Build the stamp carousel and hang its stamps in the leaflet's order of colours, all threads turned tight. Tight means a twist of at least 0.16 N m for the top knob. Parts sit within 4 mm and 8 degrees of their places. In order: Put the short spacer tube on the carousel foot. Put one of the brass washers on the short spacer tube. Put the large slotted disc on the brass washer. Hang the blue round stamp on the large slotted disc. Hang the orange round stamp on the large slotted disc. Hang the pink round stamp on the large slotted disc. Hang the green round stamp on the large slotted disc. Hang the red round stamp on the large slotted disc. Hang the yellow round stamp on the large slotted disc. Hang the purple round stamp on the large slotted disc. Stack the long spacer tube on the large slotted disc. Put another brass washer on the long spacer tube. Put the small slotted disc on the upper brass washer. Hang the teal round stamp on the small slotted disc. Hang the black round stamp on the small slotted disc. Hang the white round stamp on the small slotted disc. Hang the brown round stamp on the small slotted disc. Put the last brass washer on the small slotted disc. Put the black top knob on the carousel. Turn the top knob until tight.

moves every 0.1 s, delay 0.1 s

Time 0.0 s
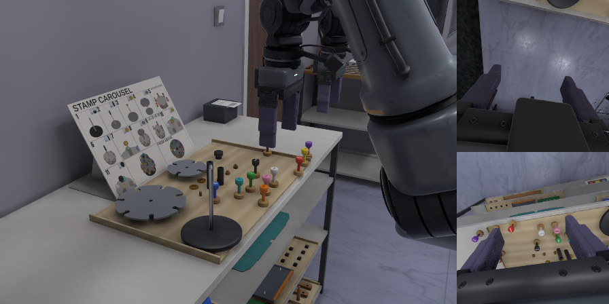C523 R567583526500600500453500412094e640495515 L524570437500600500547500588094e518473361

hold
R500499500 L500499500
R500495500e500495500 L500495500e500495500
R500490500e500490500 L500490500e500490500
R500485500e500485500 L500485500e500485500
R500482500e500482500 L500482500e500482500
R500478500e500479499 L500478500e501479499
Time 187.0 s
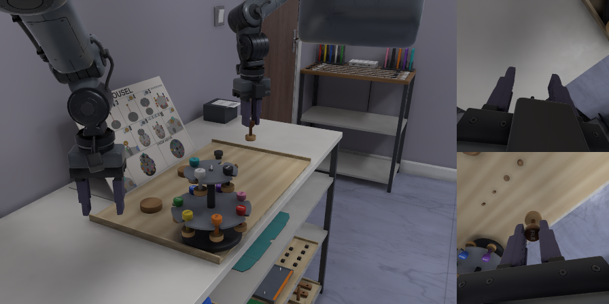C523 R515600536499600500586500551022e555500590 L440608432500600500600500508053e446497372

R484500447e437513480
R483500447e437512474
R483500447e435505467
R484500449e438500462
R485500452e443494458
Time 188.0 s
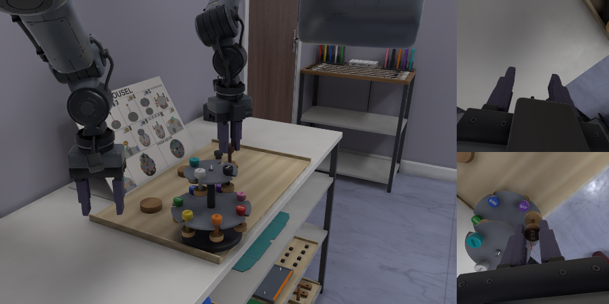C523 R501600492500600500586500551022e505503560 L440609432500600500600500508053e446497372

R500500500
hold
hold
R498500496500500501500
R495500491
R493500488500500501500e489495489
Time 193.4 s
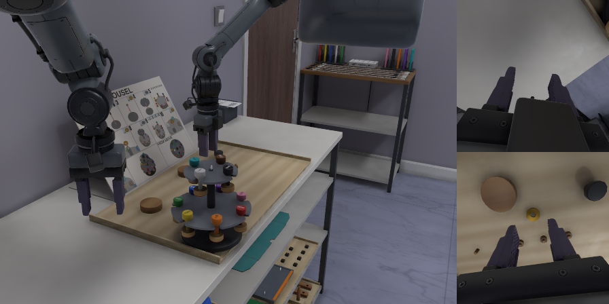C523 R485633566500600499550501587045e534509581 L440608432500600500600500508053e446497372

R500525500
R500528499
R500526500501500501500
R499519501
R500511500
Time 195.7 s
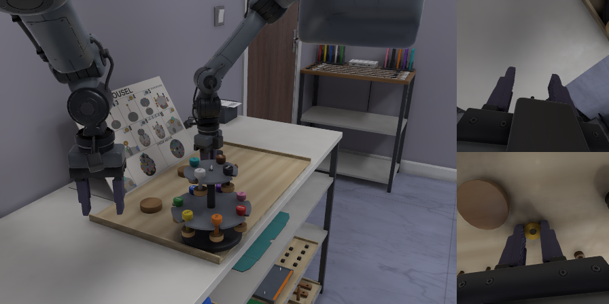C523 R485649566500600500550500587025e530519575 L440608432500600500600500508053e446497372

R500473501
R501462500
R500455494500502500500e509471514
R501453486500503499500
R502457475500506499500
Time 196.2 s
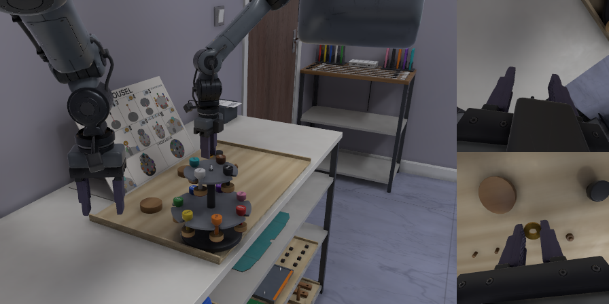C523 R485632565499600500551500586025e535509582 L440608433500600500600500508053e446497372

R502463466500508499500
R502466460499509499500
R502467459499510500500
R503469459500510500500
R503470458500510499500
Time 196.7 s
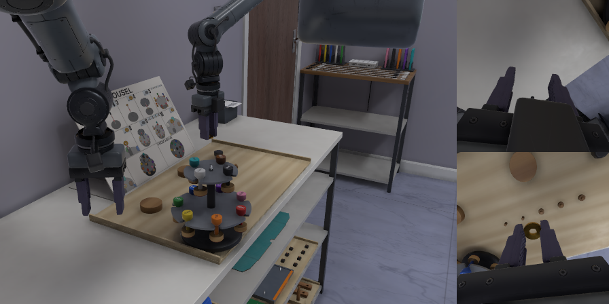C523 R487611547499600500563501578025e536500584 L440608432500600500600500508053e446497372

R503473455500510499500e478491491
R503477454500511499500
R503483452500511499500
R503487449500512500500
R503491448500512500500e461495472
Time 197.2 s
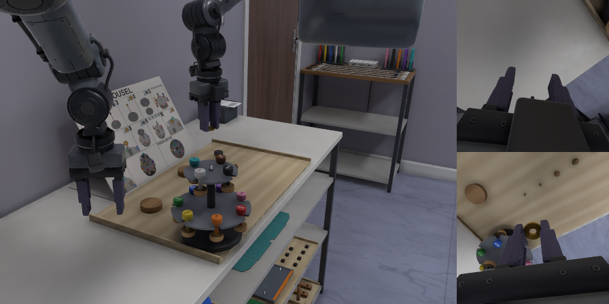C523 R488597522500600500577500564025e524498578 L440608432500600500600500508053e446497372

R504495448499512500500e460495466
R503498448499513500500e461495463
R504500448500513500500e462497459
R503500448500512500500e465500455
R503501448499512500500e468496451
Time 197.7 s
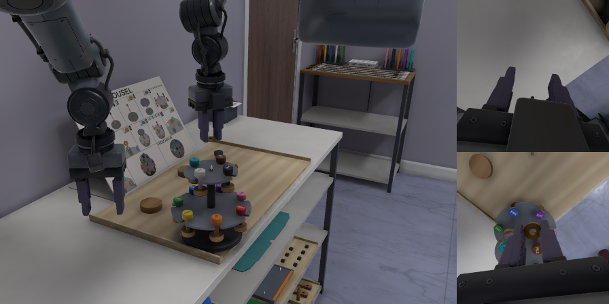C523 R491595491499600500591500542025e499496554 L440608432500600500600500508053e446497372

R503503453500511499500e474499456
R502505461500510499500e482506462
R502508474500507500500e491511477
R502509487e496509487
R500505495
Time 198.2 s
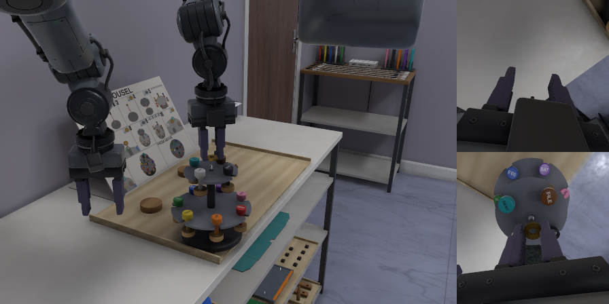C523 R492597471500600500597500526025e491498537 L440608432500600500600500508053e446497372

R500502499499501500500
hold
R500500501500500500500
hold
R498501505
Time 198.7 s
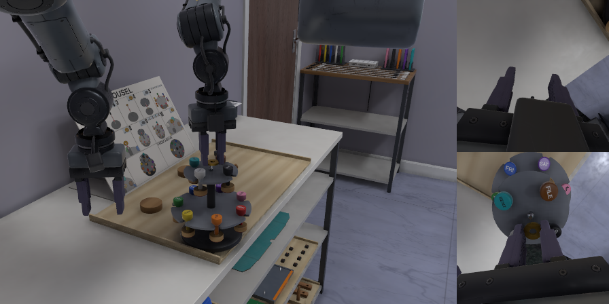C523 R492598470500600500597500525025e491499537 L440608432500600500600500508053e446497372

R497503510
R498504510
R499504507
R499505503
R499507501
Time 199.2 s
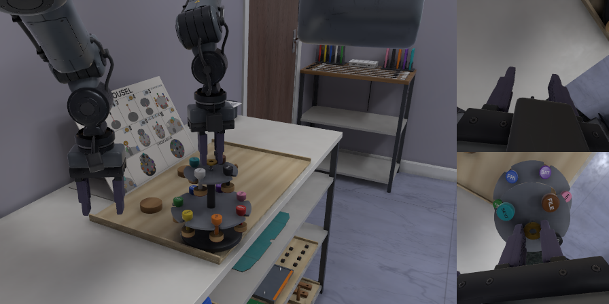C523 R491600473500600500597500525025e492500540 L440608432500600500600500508053e446497372

R500507500
R500506500
R500505500
R500504500
R500503500
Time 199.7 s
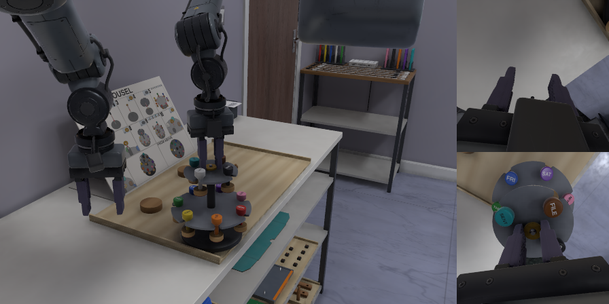C523 R491603474500600500597500525025e492502540 L440608432500600500600500508053e446497372

hold
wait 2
R500500500
R500501500
hold
hold
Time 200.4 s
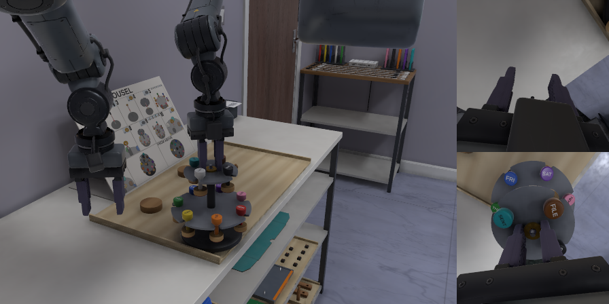C523 R491604474500600500597500525025e492502539 L440608432500600500600500508053e446497372

hold
R500500500500500500520
hold
hold
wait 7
R500496500
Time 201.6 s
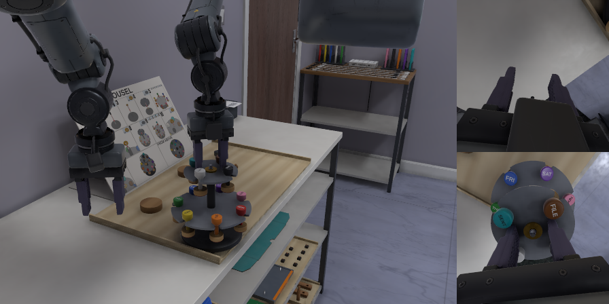C523 R491604474500600500597500525045e492502539 L440608432500600500600500508053e446497372

R500490500
R500481501500500500503
R500472503500499500500
R500470513500497500500
R501475528500494500500
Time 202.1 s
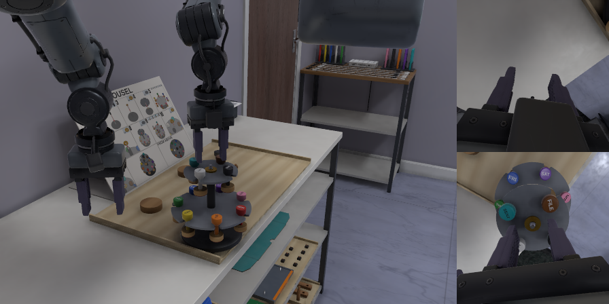C523 R491596474500600500597500526045e492497541 L440608432500600500600500508053e446497372

R501479540500491500500e519476536
R501480547500489499500
R501481551500488499500
R501485553500487500500
R501490554500487500500
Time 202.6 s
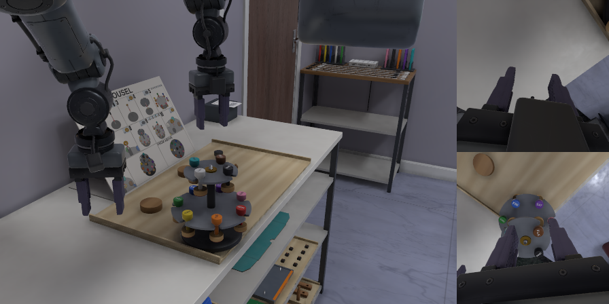C523 R491584496500600500591500542048e504485562 L440608432500600500600500508053e446497372

R501495554500488500500e543489536
R501498554501488500500
R501500555501487500500
R501504555500487500500
R501508555500487500500
